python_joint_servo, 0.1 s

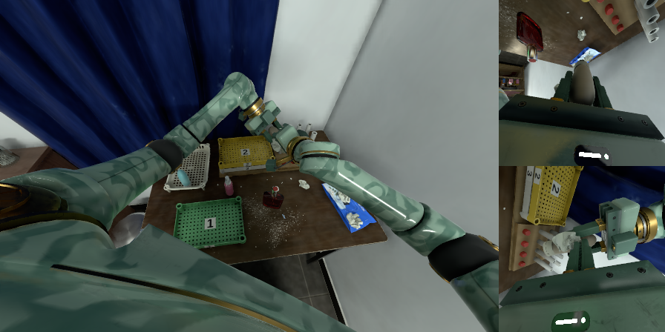R joints 61 14 -73 102 33 -64 -56, 530 109 266, 66 59 -47, -3 64 77, 2. L joints 54 22 -32 75 115 -108 -55, 555 106 234, -1 -70 -71, 87 -35 33, 35. Torso joints 358. Base. Head 24 53. Camera 127 31 637, 56 24 -80, 40 -92 0
right.servo_j([1.056, 0.242, -1.272, 1.781, 0.582, -1.112, -0.980])
right.gripper.move(0.002)
left.servo_j([0.943, 0.384, -0.550, 1.313, 2.002, -1.885, -0.958])
left.gripper.move(0.035)
torso.move(0.358)
base.move(0.000, 0.000, 0.000)
head.move(0.414, 0.918)

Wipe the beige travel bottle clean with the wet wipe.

right.servo_j([1.021, 0.295, -1.284, 1.786, 0.537, -1.042, -0.999])
left.servo_j([0.942, 0.384, -0.549, 1.313, 2.010, -1.887, -0.960])
left.gripper.move(0.031)
